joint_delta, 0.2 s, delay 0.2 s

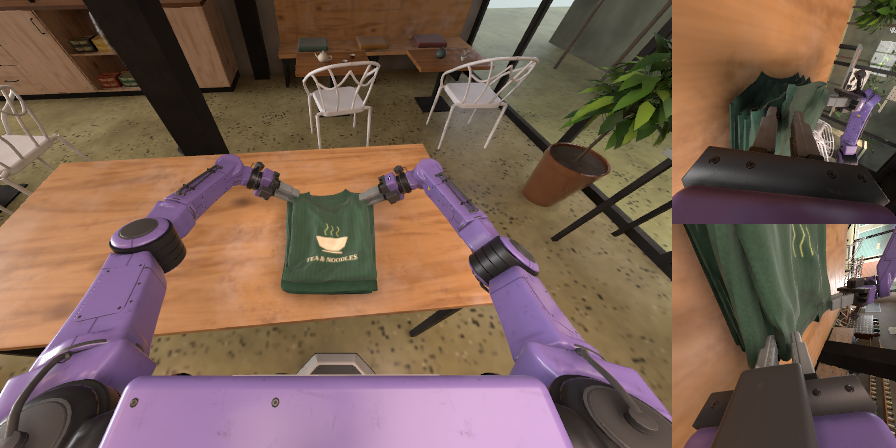R joints 61 22 123 42 -38 -90 -152, 642 -100 92, -2 85 -53, -1 53 85, 22. L joints 74 26 89 35 -9 -85 -163, 659 146 95, 2 -83 -56, 1 -56 83, 22. Torso joints 766. Base. Head 0 54. Camera 123 0 672, 58 0 -81, 0 -100 0

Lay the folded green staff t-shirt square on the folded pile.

R504519499516511490512500 L509514499509505489509500
